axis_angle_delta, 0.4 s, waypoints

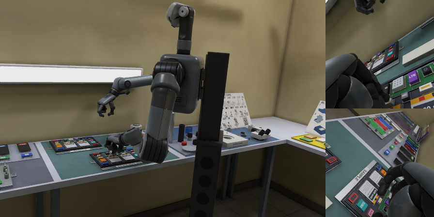R 516 -211 172, 0 0 -100, 59 81 0, 16, tips 17 24 107, 26 69 109, 6 44 74, -13 40 67. L 381 -13 42, 35 -18 -92, -82 42 -39, 0, tips 23 -44 81, 23 -46 124, 6 -44 75, -13 -40 67. Base. Camera -151 1271 588, 21 -96 -21, -97 -23 8

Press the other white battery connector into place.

right position: -0.1 0.0 0.0; gripper: 1.7; thumb: 0.0 0.0 0.0; index: 0.1 0.0 0.0; middle: 0.0 0.0 0.0; ring: 0.0 0.0 0.0
left position: 0.7 0.9 -2.2; rotation: -0.02 0.09 1.00 1.4; thumb: 0.0 0.0 0.0; index: 0.0 0.1 -0.1; middle: 0.0 0.0 0.1; ring: 0.0 0.0 0.0
base: 0.0 0.0 0.0
